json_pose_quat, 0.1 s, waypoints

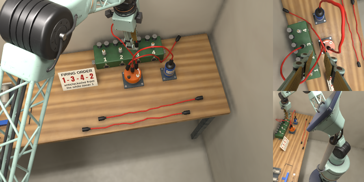R 836 351 303, 7 -7 -100, -80 -61 -1, 38. Base. Camera 405 -205 1438, 24 29 -93, 77 -64 0
{"arm": {"position": [0.836, 0.351, 0.303], "rotation": [0.017, 0.895, -0.444, 0.045], "gripper": 0.038}, "base": [0.000, 0.000, 0.000]}

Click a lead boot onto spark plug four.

{"arm": {"position": [0.772, 0.353, 0.278], "rotation": [0.069, 0.905, -0.395, 0.143]}, "base": [0.000, 0.000, -0.001]}
